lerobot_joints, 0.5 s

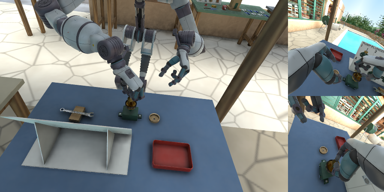R joints 90 19 -82 89 69 -54 4, 713 171 137, 1 -2 -100, 42 91 -1, 0, tips 25 43 133, 28 70 136, 9 55 79. L joints 8 33 10 137 22 -65 82, 587 313 204, 54 -54 -64, -71 -70 -1, 36, tips 21 -19 153, 21 -97 154, 8 -54 93. Torso joints 505. Camera 1274 306 716, -71 -10 -69, -23 97 10
{"right_j1.pos": 90.3, "right_j2.pos": 19.4, "right_j3.pos": -82.2, "right_j4.pos": 89.2, "right_j5.pos": 68.5, "right_j6.pos": -54.5, "right_j7.pos": 3.8, "right_grip.pos": 0, "right_thumb_x.pos": 24.5, "right_thumb_y.pos": 42.7, "right_thumb_z.pos": 133.2, "right_index_x.pos": 27.8, "right_index_y.pos": 70.5, "right_index_z.pos": 135.6, "right_middle_x.pos": 8.8, "right_middle_y.pos": 55.0, "right_middle_z.pos": 79.0, "left_j1.pos": 8.0, "left_j2.pos": 33.4, "left_j3.pos": 9.8, "left_j4.pos": 137.3, "left_j5.pos": 22.2, "left_j6.pos": -65.4, "left_j7.pos": 82.1, "left_grip.pos": 31, "left_thumb_x.pos": 21.5, "left_thumb_y.pos": -18.8, "left_thumb_z.pos": 153.0, "left_index_x.pos": 21.3, "left_index_y.pos": -97.2, "left_index_z.pos": 154.3, "left_middle_x.pos": 8.1, "left_middle_y.pos": -54.1, "left_middle_z.pos": 93.1, "t1.pos": 504.5}

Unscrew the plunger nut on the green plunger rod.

{"right_j1.pos": 90.0, "right_j2.pos": 12.4, "right_j3.pos": -77.4, "right_j4.pos": 71.1, "right_j5.pos": 99.6, "right_j6.pos": -69.6, "right_j7.pos": -58.0, "right_grip.pos": 0, "right_thumb_x.pos": 24.7, "right_thumb_y.pos": 47.7, "right_thumb_z.pos": 131.2, "right_index_x.pos": 27.8, "right_index_y.pos": 65.4, "right_index_z.pos": 133.5, "right_middle_x.pos": 8.8, "right_middle_y.pos": 54.9, "right_middle_z.pos": 78.7, "left_j1.pos": 8.1, "left_j2.pos": 33.4, "left_j3.pos": 9.7, "left_j4.pos": 137.2, "left_j5.pos": 22.2, "left_j6.pos": -65.4, "left_j7.pos": 82.1, "left_grip.pos": 31, "left_thumb_x.pos": 21.5, "left_thumb_y.pos": -18.7, "left_thumb_z.pos": 153.0, "left_index_x.pos": 21.2, "left_index_y.pos": -97.2, "left_index_z.pos": 154.3, "left_middle_x.pos": 8.1, "left_middle_y.pos": -54.0, "left_middle_z.pos": 93.1, "t1.pos": 504.6}
